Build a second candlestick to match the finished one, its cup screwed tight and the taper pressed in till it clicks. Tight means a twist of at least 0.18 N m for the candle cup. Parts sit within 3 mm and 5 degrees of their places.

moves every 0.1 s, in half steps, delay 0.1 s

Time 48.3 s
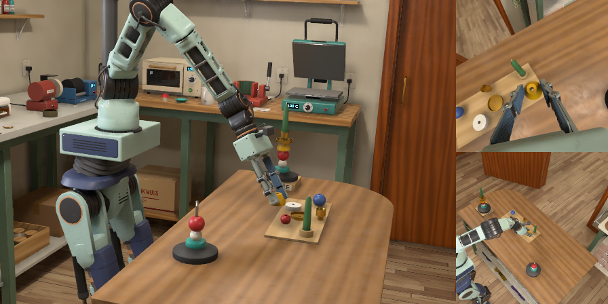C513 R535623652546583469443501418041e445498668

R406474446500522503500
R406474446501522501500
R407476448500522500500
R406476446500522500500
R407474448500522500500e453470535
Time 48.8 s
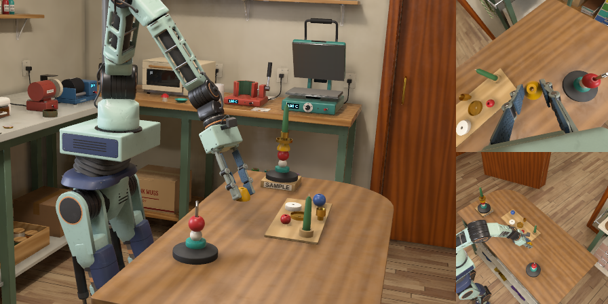C513 R510616638539583461428501431041e430487676

R407474448499522501500e457470539
R409476449500520503500e467474540
R421480456501518501500e477478536
R435482465500516500500
R457488475499510501500
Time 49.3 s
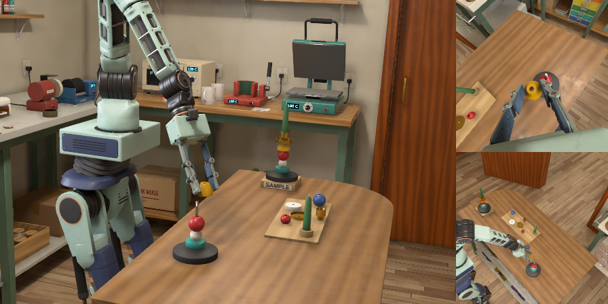C513 R488610626531584455417501444041e421481685

R473494484499506501500
R489498491
hold
R500498500
hold
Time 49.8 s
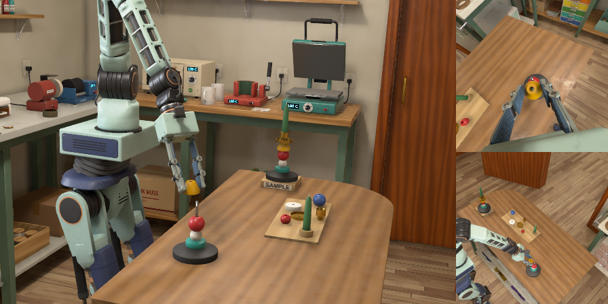C513 R481608622529584453414500448041e420480688

hold
hold
hold
R506502492
R512504480
R517506472
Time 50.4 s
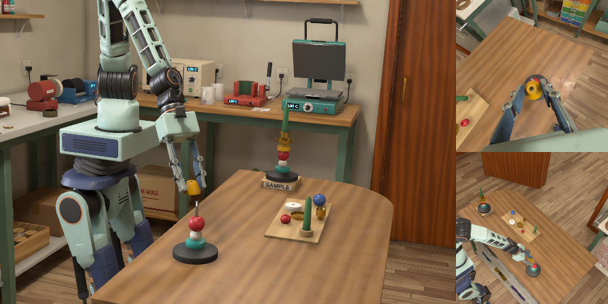C513 R482608620529584453414500448041e421481686

R520506466
R517504472
R509502483
R503500492
hold
